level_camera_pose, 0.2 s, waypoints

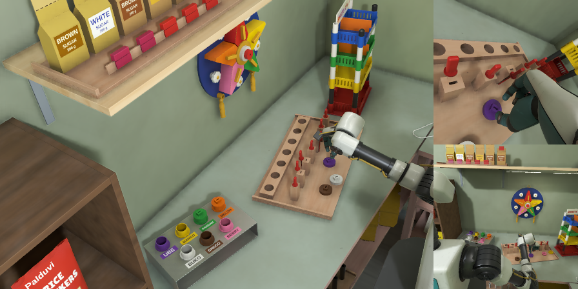R 284 1188 1310, 1 100 0, -24 0 97, 13, tips 15 27 124, 15 66 125, 6 43 74, -10 40 66, -21 39 59. Base. Camera 1250, -7 65 76, 99 10 0
R571797577501600500476500597013t500500500i500500500m500500500r500500500l500500500 B500500500

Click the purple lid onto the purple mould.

R571800578500600500477500597012i500499500
